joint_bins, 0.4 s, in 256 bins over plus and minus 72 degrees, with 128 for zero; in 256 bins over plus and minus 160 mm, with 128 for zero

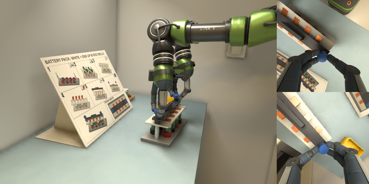R joints -15 39 47 24 -102 56, 646 -46 115, 15 -11 -98, 76 -63 19, 17, tips 0 -18 145, 12 16 146, -12 16 147. L joints -7 38 48 -25 -101 -59, 668 170 115, 8 -17 -98, -42 89 -19, 18, tips 0 18 145, 12 -16 146, -12 -17 146. Torso joints 840. Base. Camera 518 834 348, 30 -92 -25, -94 -32 4

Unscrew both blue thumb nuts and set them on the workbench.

124 132 120 85 119 36 5 128 128 128 128 128 128 128 128 128 132 132 120 171 118 220 6 128 128 128 128 128 128 128 128 128 128 128 128 128
